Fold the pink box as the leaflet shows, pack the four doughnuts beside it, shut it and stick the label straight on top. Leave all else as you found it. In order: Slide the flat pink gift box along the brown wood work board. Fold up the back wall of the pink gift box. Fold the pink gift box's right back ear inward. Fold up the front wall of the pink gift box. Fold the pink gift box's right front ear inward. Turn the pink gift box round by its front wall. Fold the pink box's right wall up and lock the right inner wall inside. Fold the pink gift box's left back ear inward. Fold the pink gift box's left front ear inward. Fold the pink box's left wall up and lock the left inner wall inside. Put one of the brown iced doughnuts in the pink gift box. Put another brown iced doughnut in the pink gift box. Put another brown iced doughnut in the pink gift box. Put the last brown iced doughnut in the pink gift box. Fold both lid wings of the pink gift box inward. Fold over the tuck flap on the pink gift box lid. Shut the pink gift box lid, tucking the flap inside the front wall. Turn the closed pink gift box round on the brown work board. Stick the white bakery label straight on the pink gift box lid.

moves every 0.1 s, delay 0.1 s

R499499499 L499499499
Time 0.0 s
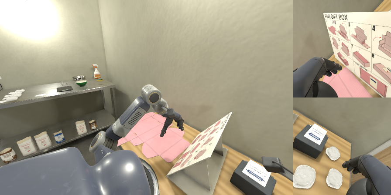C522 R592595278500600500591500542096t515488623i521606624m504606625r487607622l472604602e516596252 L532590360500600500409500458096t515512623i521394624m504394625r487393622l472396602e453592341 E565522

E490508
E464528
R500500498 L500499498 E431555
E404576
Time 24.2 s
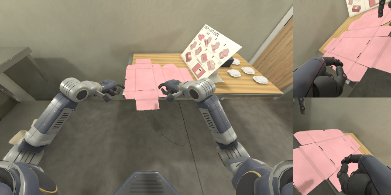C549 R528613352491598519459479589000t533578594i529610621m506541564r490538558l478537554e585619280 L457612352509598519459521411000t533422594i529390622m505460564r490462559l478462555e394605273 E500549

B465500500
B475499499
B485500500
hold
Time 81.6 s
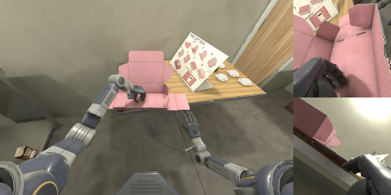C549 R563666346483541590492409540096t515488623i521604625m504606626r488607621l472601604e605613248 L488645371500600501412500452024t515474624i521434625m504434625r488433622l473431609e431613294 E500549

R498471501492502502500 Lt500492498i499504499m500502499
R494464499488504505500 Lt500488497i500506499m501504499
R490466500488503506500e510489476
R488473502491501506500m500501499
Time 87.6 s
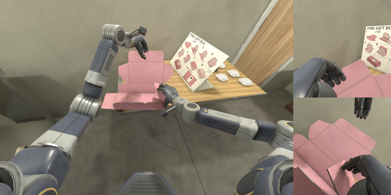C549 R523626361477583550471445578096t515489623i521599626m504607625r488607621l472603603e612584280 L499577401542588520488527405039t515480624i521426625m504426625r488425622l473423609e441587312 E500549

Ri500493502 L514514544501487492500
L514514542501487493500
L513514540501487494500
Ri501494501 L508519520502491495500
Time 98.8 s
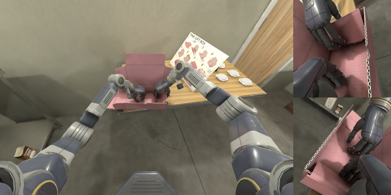C549 R526638372512599500401512504046t515518624i521576625m504581625r488576622l473578609e582585307 L488644371501600501413501452022t516471624i521435625m504433625r488433622l473431609e429611294 E500549

R500506500499500495500t500505500i500496500m500496500r500496500l500496500
R502508500t500505500i500496500m500496500r500497500l500497500
R503509501500500500500t501507499i500496500m500497500r500497500l500497500 Li500494501m500501500
R504507501500500502500t501508499i500495500m500496500l500497500
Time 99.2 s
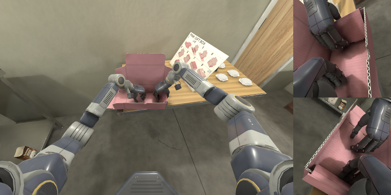C549 R527641372518598499402518504038t515521624i521572625m504576625r488571622l472573609e580584308 L488644371501600501413501452030t515476625i521431626m504431626r488433622l473431609e429611295 E500549

R505503500500500503500t501509498i500495499m500496499l500497500 Li500497500
R505501500500500505500t500509498i500494499m500496499r500498499l500497500 Lt499502500i500499500
R505500500501500506500t500508499i500492499m500496500r500497499l500497500 Lt499500500
R505500500501500505500t500507499i500491499m500497500 Lt499499500i500501500
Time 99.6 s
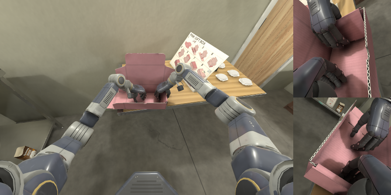C549 R528642373512599499401512504028t516528623i521570625m504572624r488570621l472569609e581586307 L488644371500600501412500452033t514479625i521429626m504433626r488433622l473431609e429611295 E500549

R504499500500500505500t500508499i500490498m500497500l500498500 Lt499498500
R503499500500500505500t500509498i499488497m500495499r500497499l500497500 Lt499497500i500502500
R503499500500500504500t501509498i499487497m500495499r500497499l500497500e504500497 Lt500496500i500503500
R502498500500500503500t501510497i499487497m500495499r500497500l500497500 Lt500495500
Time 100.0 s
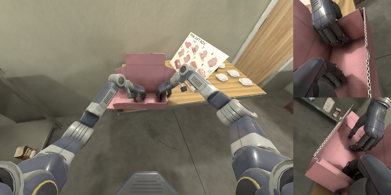C549 R529642372504600500400504504021t515532623i521567625m504568625r488568621l472566609e583588305 L488644371500600501412501452033t514478625i521429626m504433626r488433622l473431609e429611295 E500549

R502498501500500503500t501511497i500487497m500495499l500497500 Lt500494499i499505499
Rt501512496i500486496m500495499r500497500 Lt500493500
R501499500t501514496i500486496m500495499r500496499l500498500 Lt500492499i499506498
Rt501515495i499485495m500495498 Lt500492499i500505499
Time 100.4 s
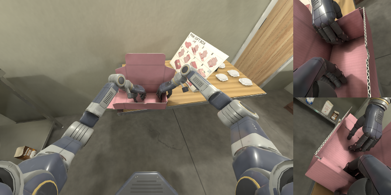C549 R530642373501600500400501504016t515534623i521564625m504565624r488565621l472563609e584589305 L488644371500600500412500452029t515477625i521433625m504433626r488433622l473431609e429611295 E500549

Rt501516495i499485495m500495498r500496499l500498500 Lt500492498i501500500m500501499
Rt502517494i499484495m500494498l501498500 Lt500492499
Rt502518494 Lt500491499
Rt502520493i499484495l501497499 Lt500491499i500498501
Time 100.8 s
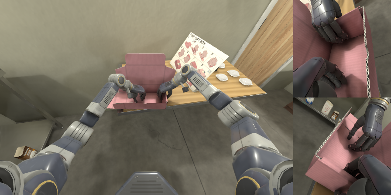C549 R530642373501600500400501504013t515535623i521562625m504563624r487563621l472562610e584589305 L488644371499600500412499452027t515476625i521435625m504433625r488433622l473431609e429611295 E500549

Rt502521492i499483494m501494499r500497500
Rt502523491i499482493m501493498 Lt500491498
Rt503524491i499481493r501497499l500499500 Lt500490498
Rt503525489i499481492m500493497r501496499
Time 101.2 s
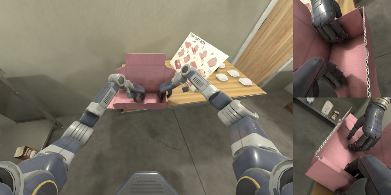C549 R530642373501600500400501504011t515535623i521561625m505562624r487562621l473560609e584589305 L488644371499600500412499452026t515475625i521435625m504433625r488433622l473431609e429611295 E500549

Rt503526488i499480492 Lt500490498i500497500
R500499501 Li500496501
Rt503528487i499479491m500492497r500496499l500498500 Lt501495499
Li500495502m500500501
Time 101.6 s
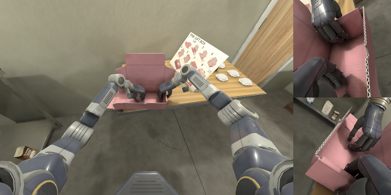C549 R530642373501600500400501503010t516536623i521561626m504562624r488562621l473561609e584588305 L488644371500600500412500452019t515468623i521436625m504434625r488433622l473431609e429611295 E500549

Rt503530486i498478490r500495499l500497499 Lt501499500m500499501
R500499500 Lt501500501i500493502
Rt502521492i499485495m500494498r500497499l500498500 Lt501502501
R500498500500501499500t501505499i502496499m500499500r500499500l500500501 Lt501503501i500492502
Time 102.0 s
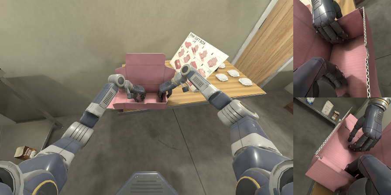C549 R530642373501600500400501503010t515535623i520560625m504561625r488561621l472560609e584588305 L488644371501600501412501452017t515467623i521436625m504434625r488433622l473431609e429611294 E500549

R501497500500501498500t501499500i502501500m500501500r500501500l500502500 Lt501504501i500491501m501498501
R501497499500500497500t500498500i501502500m500502500r500503500l500503500 Lt501506501
R502497499500500497500t500498499i500503499m500503499r500503499 Lt501507502i500490502
R502498498500500497500t500495499i500505499m500504499r500505499l500507500 Lt500508502m500498501
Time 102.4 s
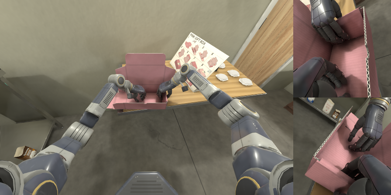C549 R530641372504600500400504503017t516532624i523564626m504565626r487565622l472562610e584588305 L488644371501600501412501452018t515467623i521434625m505434625r488433622l473431609e429611294 E500549

R502494498500500499500t500491500i499508499m500508499r500508500l501509500 Lt500509502
R502479497500499504500t500492501i499507499m501508500r500508500l500509499 Lt500510502
R502464496500499509500i498504499m501506500r500504500 Lt500511502
R502459496500499510500e511491498 Lt500512502i500491502
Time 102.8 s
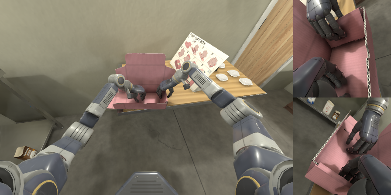C549 R531635371502600500400502503035t515524624i522574625m504574625r487573621l473572609e586586305 L488644371501600501412501452019t515468624i521435625m505434625r488433622l473431609e429611294 E500549

R505465497500499509500i499499500r500498500l500501500e510491498 Lt500513502i500490502m499497501
R514484497i500498500 Lt500513502
R519501497499499502500i500498501m499497501 Lt500512501
R513509499i501498500m499496500 Lm500499500
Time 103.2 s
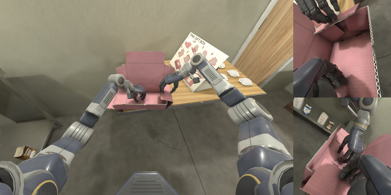C549 R534623370491600501400491501037t515523624i521573625m505576625r487572621l473574609e591584303 L488644371501600501412501452026t515473624i520433626m504432626r488433622l473431609e429611294 E500549

R504511500i500498500m500496500 Lt500509501i501492501
R500514500t501512498i500494499m500498499 Lt500506501
R500517499t502525493i500489498m500496499 Lt499504501i501495501m500501500
R501520500t502530489i500486497m500494498 Lt499503501i501498500m500502500
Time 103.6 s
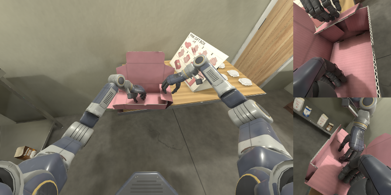C549 R536624371489599501401489501026t516529623i521570624m504571624r487572621l473574609e591585303 L488644371501600501413501452033t515477625i521428626m504431626r488433622l473431609e429611295 E500549

R502522500t499488502i500502502m500501501 Lt499503501i501500500
R503521500t498478506m500504503 Lt499502501i501502500
Ri500512505 Li500504500
R503521500i500513505m500506505 Lt499502501i500505500
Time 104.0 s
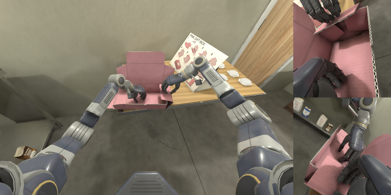C548 R536625371488599501401488501023t515527623i521563622m504568623r487572621l473574609e591586303 L488644372500600501413501451031t515476625i521427626m504433626r488433622l473431609e429611296 E500549

Ri500514504 Lt500501500i500505499
R501520500i501515504m500505504 Lt500499500i500506499
R501516500i501515503 Li500506499
R501512501i501514502 Lt501499500
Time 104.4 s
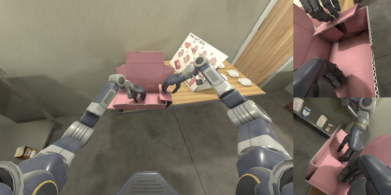C548 R536624371487599501401487501033t515523624i521569626m504574626r487572621l473574609e591586303 L488644372500600501413500452029t514476625i521431626m504433626r488433622l473431609e429611296 E500549

R501507502m500498501 Lt501498500i500503499
R501503501499501497500t500497501i500510500m500498501r500502500l500502500
R500504500500505499500t500497500i500506499m500498500e506501495 Lt501497500
R498505498500509501500t500495500i500505499m499502500r500505500l500505500 Li500499501
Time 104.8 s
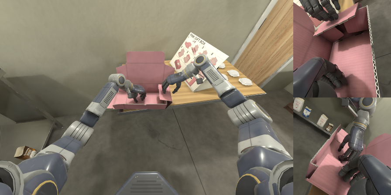C549 R537624371488599500401488502042t515522625i521581627m504575627r487573621l473575609e591585303 L488644371499600500412499452027t515476625i521435625m504434625r488433622l473431609e429611295 E500549

R498505496500511501500i500502499 Lt500496500m500499500
R498505496500511502500t500495500i499503499m499506500r500505500l500505500 Lt500496499i500499500
R497506496500510503500i499500499m500506499 Lt500495499i500498500
R496506495500510503500t500494500i500499500m500509500r500505500l500504500
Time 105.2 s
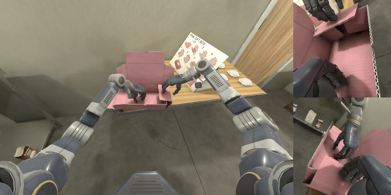C549 R536625369485599503403485517049t515517624i521585625m504577626r487578621l473580609e595589297 L488644371499600500412499452027t515476625i521434625m504433625r488433622l473431609e429611295 E500549

R496506495501510503500i500497500m500509500l500504500 Lt500494499
R495506495501510503500t500494500i500501500m500510500r500505500 Lt499494499
R494506495500511502500i500501500m500508500l500502500 Lt499493499i500498500
R494507495500511502500t500495500i500505500m500507500r500505500l500503501e507510486 Li500498501
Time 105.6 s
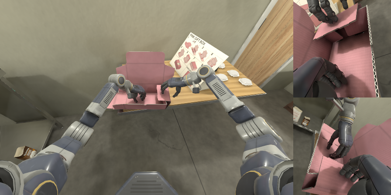C549 R535626368481598507407479531060t514510624i521583625m504587625r487583621l473585609e599595291 L488644371499600500412500452027t515476624i521434625m504433625r488433622l473431609e429611295 E500549

R494507494501510503500m501500500l500502501 Lm500501500
R494507494502510503500t501495500i500507500m501500500r500506500l500503500 Lt499492499
R494507494501510503500i500506500m500499500r500504500l500504498 Li500497501
R495508494501510503500t500495500i500505500m500502501r500505500l500507498
